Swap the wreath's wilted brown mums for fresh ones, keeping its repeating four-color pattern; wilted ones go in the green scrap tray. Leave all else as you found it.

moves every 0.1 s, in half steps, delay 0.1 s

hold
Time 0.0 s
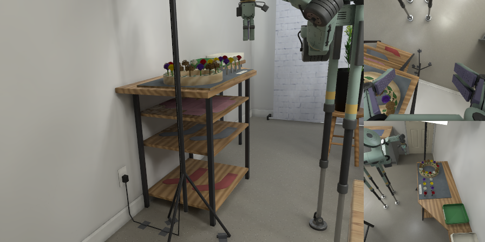C516 R571511591500600500485500401120e621486525

Re491510499
Re478522497
hold
hold
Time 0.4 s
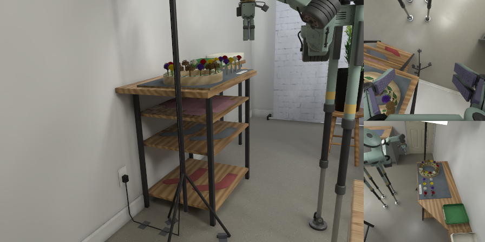C516 R571511591500600500485500401120e619488525

hold
hold
B502497498
B506492493
B511486487
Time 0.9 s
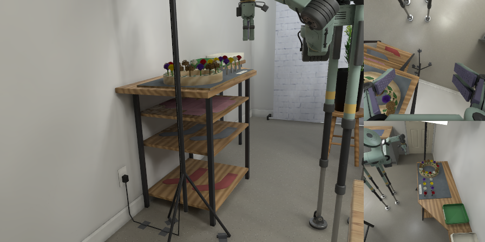C516 R570511592500600500485500401120e618489525

B515480481
B520474476
B524468472
B526464468
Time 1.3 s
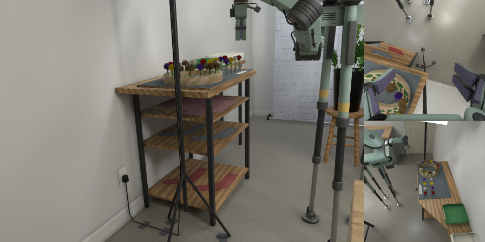C516 R565511609500600500480500402120e610489538

B529459464
B530457462
B532455460
B533455460
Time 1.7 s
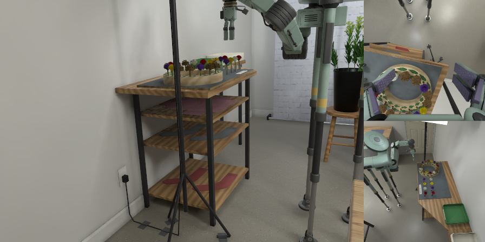C516 R559511642500600500470500405120e596489565

B533455460
B532455460
B530457462
B529460464
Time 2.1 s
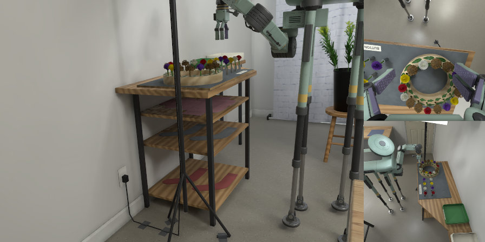C516 R555511679500600500459500409120e584489598

B527464467
B523469471
B519474477
B515480482
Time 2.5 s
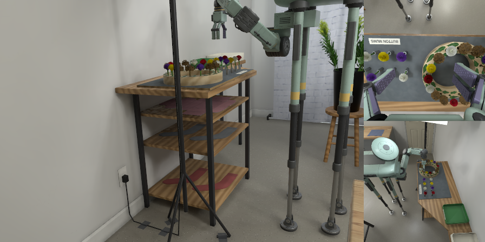C516 R555511708500600500451500413120e576489626

B511485487
B506492492
hold
hold
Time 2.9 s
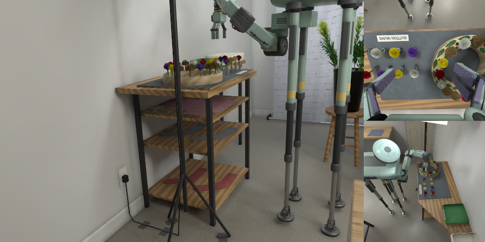C516 R556511719500600500448500415120e574489639

hold
hold
hold
hold
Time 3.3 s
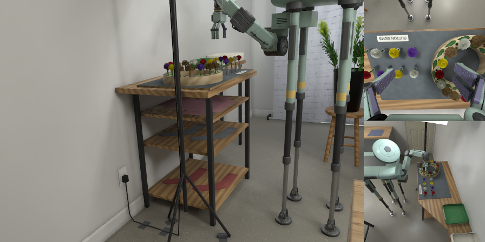C516 R556511718500600500448500414120e574489638

R492506483500512500460e512504486
R483512464500524500460e526506472
R477518451500532500460e539504463
R475518444500536500460e547500462
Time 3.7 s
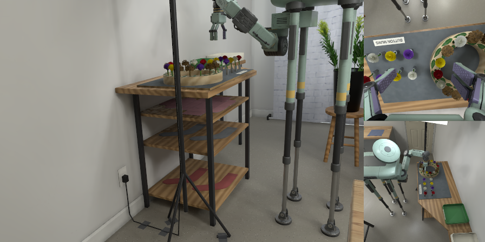C516 R554512713500600500439500421113e576489636

R473520443500538500460e551496464
R474518442500540500460e547500466
R475518444500540500464e537508470
R475518444500538500500e535510473
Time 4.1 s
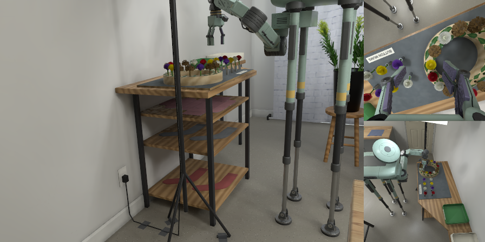C516 R548516702500600500420501440078e586490628

R476518450499534502500e527514477
R482514459499528502500e523508484
R490508476499516502500e516502491
hold
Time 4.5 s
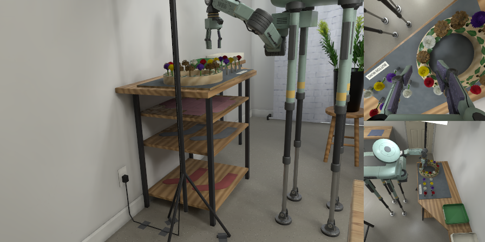C516 R544520693500600500409500459056e591492624

hold
R500500500500500500500
R500500500
R500504500
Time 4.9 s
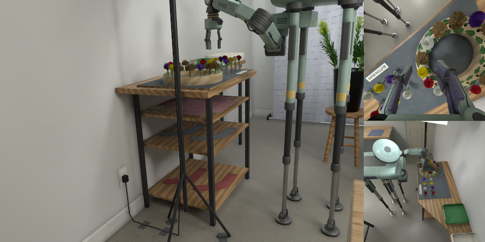C516 R544520692500600500409500460056e592492623

R502518501
R504540501e507514490
R509566501e526500486
R513584499e528508483
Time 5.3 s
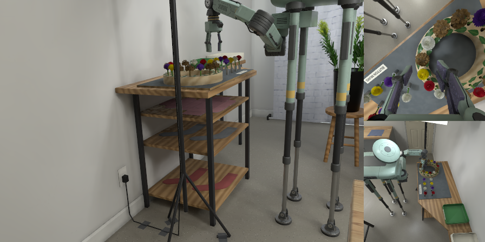C516 R544525692500600500409500460056e593494622

R511586498e518522483
R503576499e504532486
R500562500e498528492
R500544500e499520494
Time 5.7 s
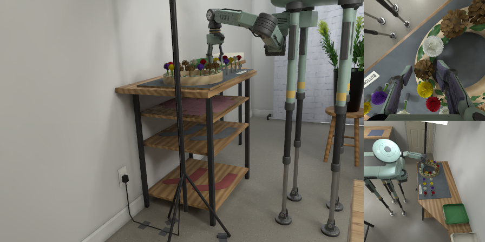C516 R546542692500600500409500460056e596497619

R501524498
hold
hold
hold
R500500500500500500476
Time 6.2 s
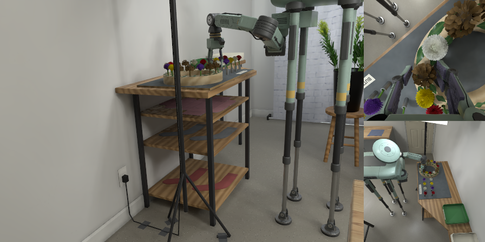C516 R546546692500600500409500460056e596500618

hold
hold
hold
hold
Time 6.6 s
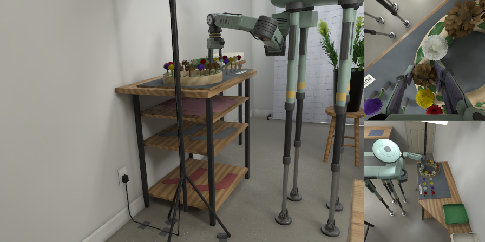C516 R546546692500600500409500460041e596500618

hold
hold
hold
R500490500
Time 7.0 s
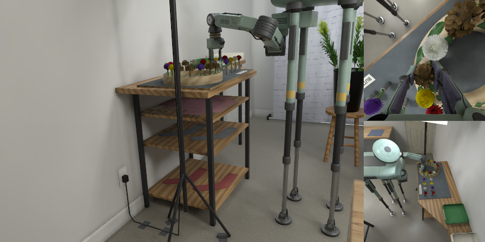C516 R546546692500600500409500460035e596500618

R500472500
R500446500500500500497
R500422500e501462513
R500408500e502452518
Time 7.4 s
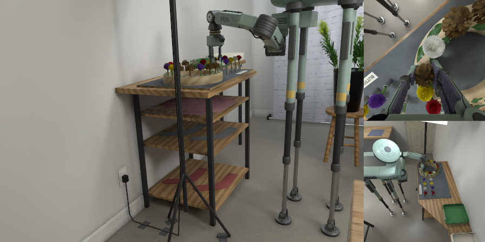C516 R546541692500600500409500460033e596498619

R500404500e501452520
R501418503e499462519
R501440503e491482513
R500464500e486500507
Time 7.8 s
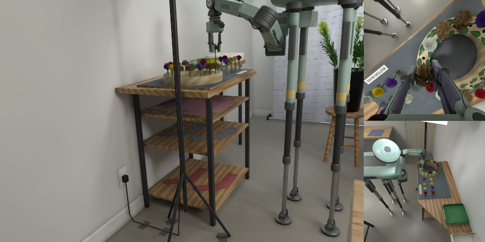C516 R546522692500600500409500459033e597489622

hold
hold
hold
hold
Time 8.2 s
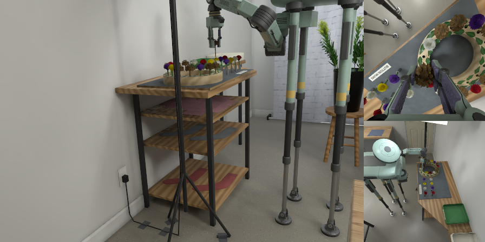C516 R546518692500600500409500459033e595489623

R502500523502498501500
R503500550503496502500
R505502583505494503500e452496528
R506504603508490503500e438498538
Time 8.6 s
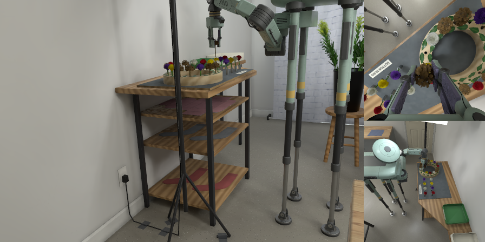C516 R546518699499600502409500458033e593488625

R508504614509488504500e426506546
R509502617511488505500e426504554
R509502617511488505500
R507504615511488505500
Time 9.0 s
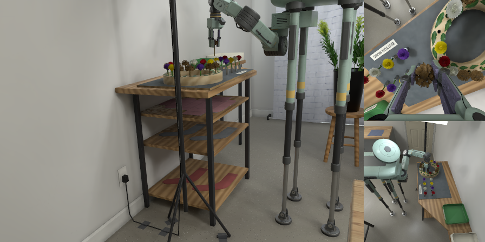C516 R548518722496600508413500451033e579488634

R507504615510488507500e440492571
R507502618510488507500e436498577
R507502615510488507500e433510585
R507502618510488507500e432516594
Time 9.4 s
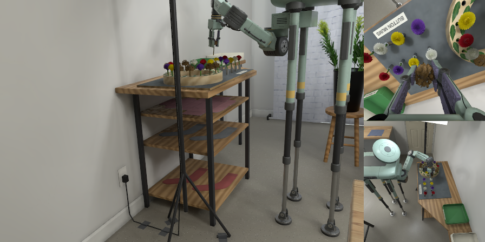C516 R550519745491599513417500444033e567485649

R507504618510490507500e439516599
R507504618510490507500e448514602
R507502618510488507500e459510605
R506502617509488508500e470504603
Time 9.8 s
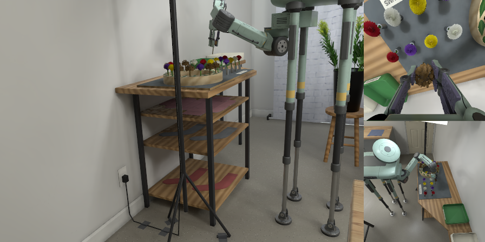C516 R552520769486597518422500438033e555487669

R506502617511488509500e474510608
R507502615511488509500e483508604
R506504617509488508500e496496603
R504502616509488508500e501502607
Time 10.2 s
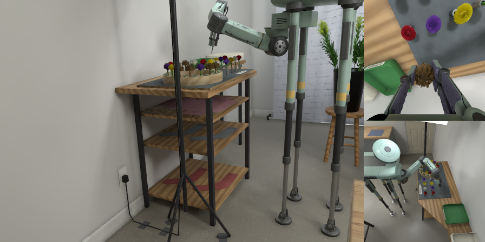C516 R554520793479595522428500431033e550489692

R505502614509488508500e503514610
R506504617509488508500
R505504614508490510500
R506500617508490510500
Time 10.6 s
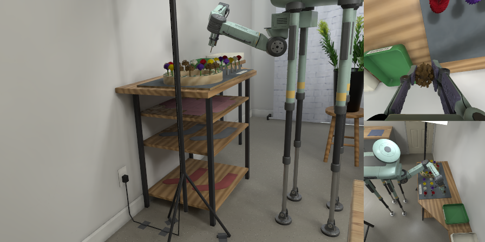C516 R555521817472593525434500425033e551490714

R505502614508488510500e538494598
R502502615509488511500e540510602
R504506613509488511500e545524602
R505514614508488510500
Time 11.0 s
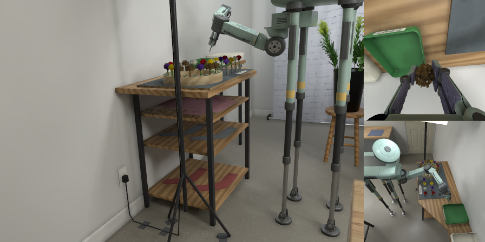C516 R557521840465590527440500420033e559490736

R504528606506488509500
R501542595506490509500
R501562578504494508500
R499578562504498505500e526538544
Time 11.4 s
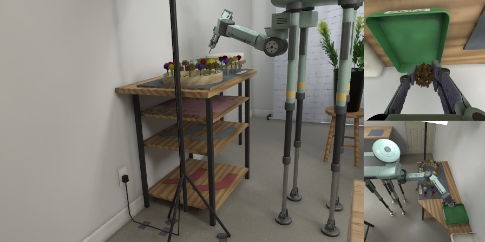C516 R559528861458587526446500416033e571496756

R498590542e509542526
R497592527e498544513
R495578511e491538503
R498556503
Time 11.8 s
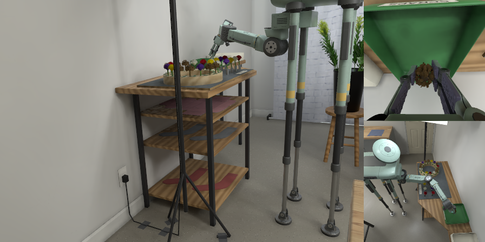C516 R559546869457586527447500415033e575504763

R498530499
hold
hold
hold
R498500499
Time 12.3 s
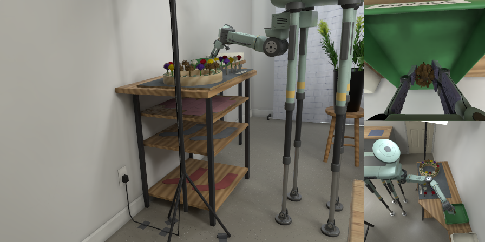C516 R559551869457586528447500415033e573508763

hold
R498500499
R498500499
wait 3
R500500500500500500523
hold
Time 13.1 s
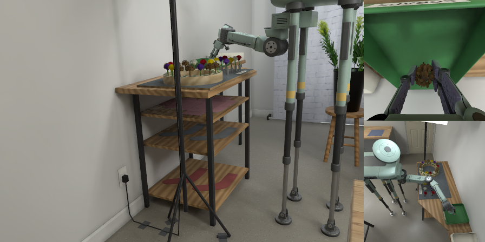C516 R559551869457586528447500415033e573508763

hold
hold
hold
hold
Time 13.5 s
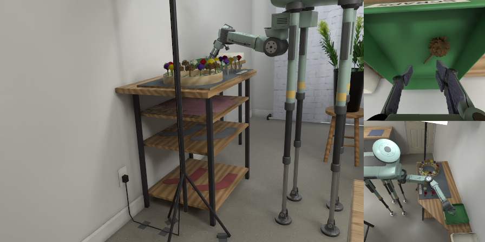C516 R559551869457586528447500415056e573508763

R501488498
R508468496
R514440490498500499500
R521416480496502495500
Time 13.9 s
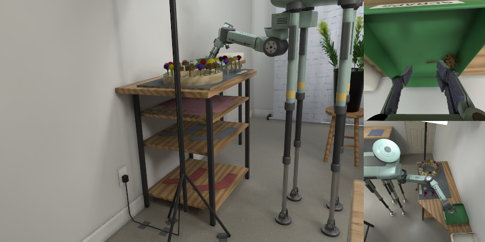C516 R560547869457586528447500415056e573507763

R521408461494506491500e495448475
R516420436493508488500
R510442413492508490500
R505472395491506489500
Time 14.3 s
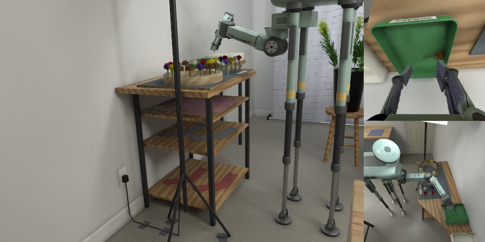C516 R564530859463589526443500418056e571498758

R501496390491506489500e437494414
R499506386492508487500e439500408
R498508385492508487500e446502408
R499508384489506488500
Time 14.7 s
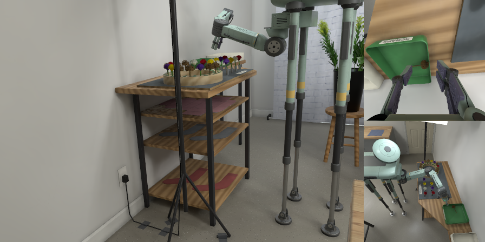C516 R564528837471593523439501421056e559496741

R499508386489506488500
R499508384489508488500
R496508387489508488500e469514410
R499508384489508488500e476508407
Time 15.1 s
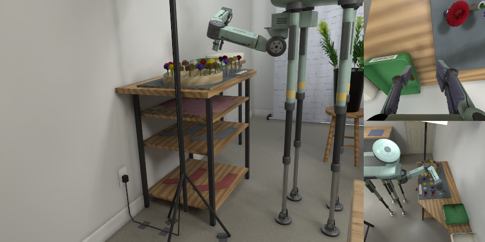C516 R563530813479596519435500424056e550498723

R499508386491506489500e487488397
R499508384488506489500e492490393
R498508385488506489500e495504403
R499508386489508488500e502502400
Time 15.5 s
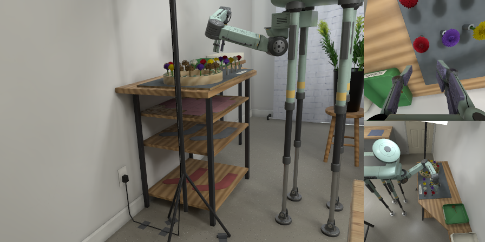C516 R563531790486598513431500427056e546497702

R499506405491506489500e511486409
R500504428493504493500e511490433
R500504457493504496500e506500463
R499504483497502498500
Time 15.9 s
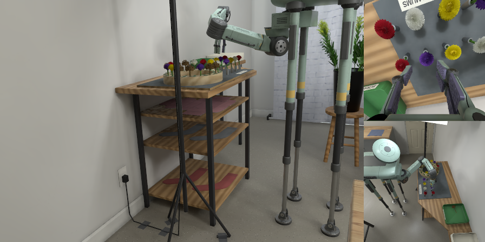C516 R563532772492599509429500430056e547497684

hold
hold
hold
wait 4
R502518501
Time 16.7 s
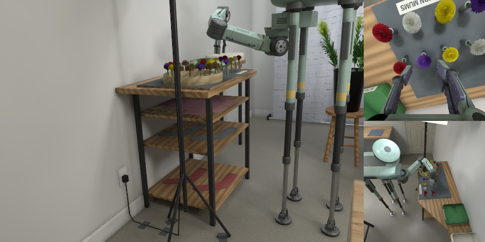C516 R563532771493599508428500430056e547497682

R502538501
R500556500
R497562501
R499556502e494524494
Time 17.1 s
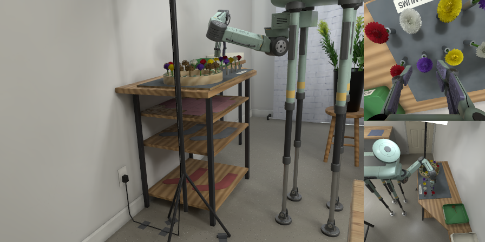C516 R563539772493599508428500430056e546501682

R502544501e496518495
R500524500e499506497
Re500502500
R500500500
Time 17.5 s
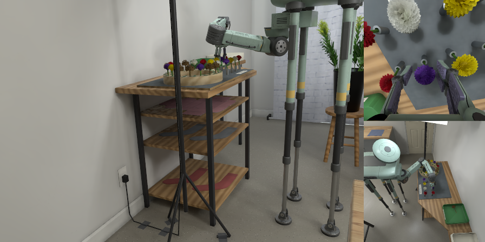C516 R563548772493599508428500430056e546505681

hold
hold
hold
R500500500500500500476
hold
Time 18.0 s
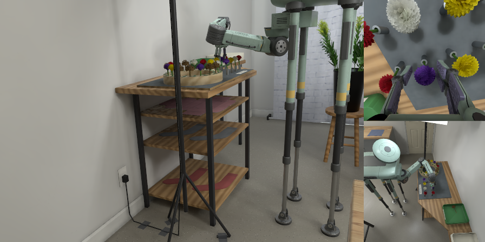C516 R563548772493599508428500430056e546504681

hold
hold
hold
hold
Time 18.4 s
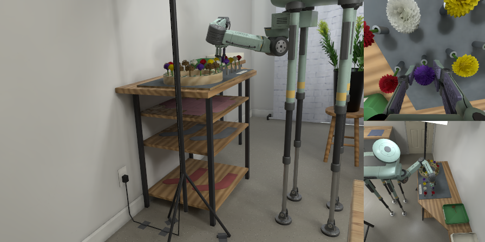C516 R563548772493599508428500430039e546504681

hold
hold
R500488500
R500468500
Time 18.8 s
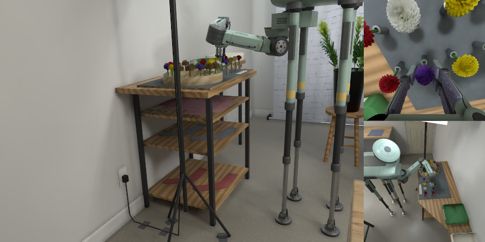C516 R563548772493599508428500430034e546504681

R500442500
R500416500
R500402500e514450512
R500400500e517446511
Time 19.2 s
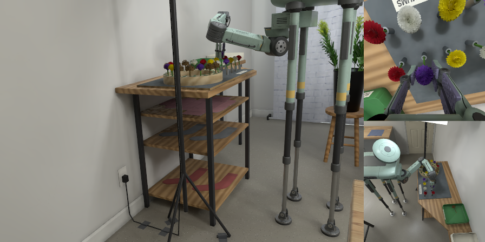C516 R563537772493599508428500430033e547500682

R500412500
R500434500
R500460500
hold
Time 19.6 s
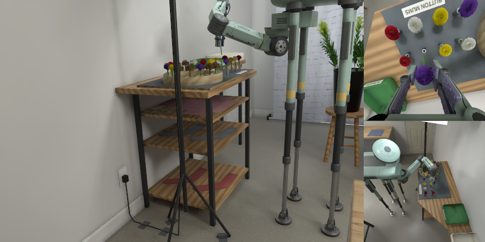C516 R563519772493599508428500430033e550491684

R500496500
hold
hold
R496502478500502500500
R489502452502506501500
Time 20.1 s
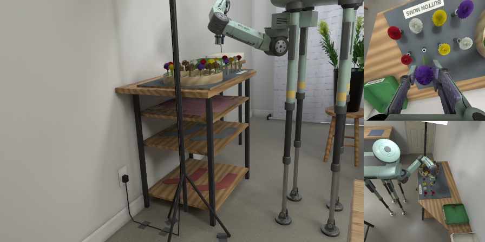C516 R563517772493599508428500430033e550490685

R483500421503510502500e516510415
R478500403502514504500e532502391
R479498392501514503500e544502380
R478500389502514501500e554508380
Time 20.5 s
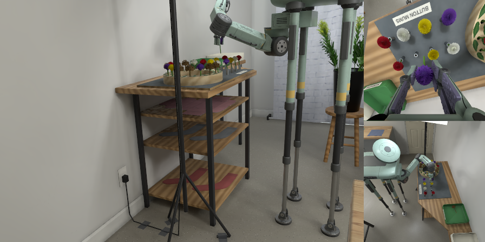C516 R560517758491599510424500435033e553492669

R476500388502514501500e566506380
R476500388503514502500e577506385
R476500388502516504500e583510394
R478500389501516503500e586514404
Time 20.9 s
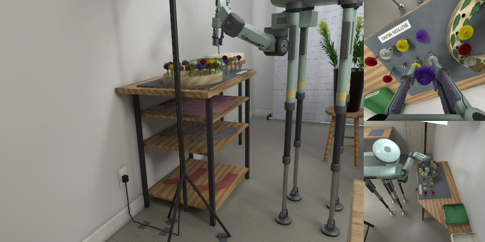C516 R555517735491599513418500443033e566494644

R476500388502514501500e593510415
R477500391502514501500e603500422
R478500389503514502500e605500433
R478498396502514504500e595500448
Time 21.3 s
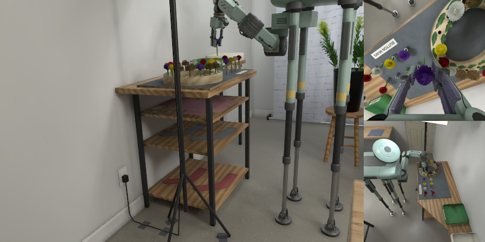C516 R550517712491598516412500452033e585496626

R482500418501510503500e567506465
R489500445499508502500e534510482
R495500472
R497500491
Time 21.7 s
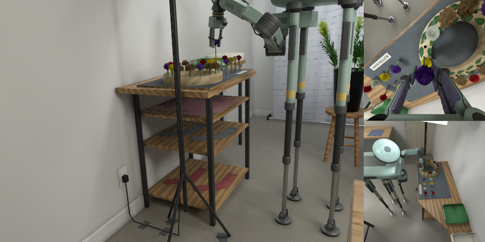C516 R546517695490598519409499459033e599498618

hold
hold
R500522500
R500546500
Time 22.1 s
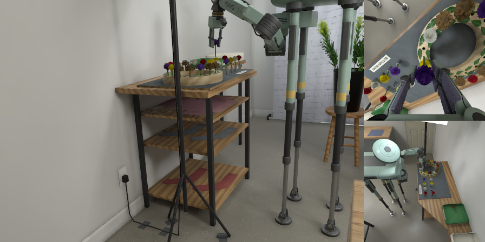C516 R546517693490598518408499460033e599498617

R500568500e507538486
R500574500e507542486
R500572500e509538487
R500560500e507534490
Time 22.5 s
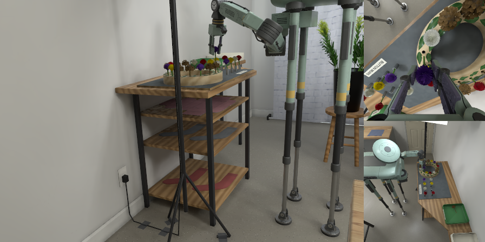C516 R546529693490598518408498460033e600505615

R500554500e506530492
R500550500e506530492
R500544500e507522493
R500536500
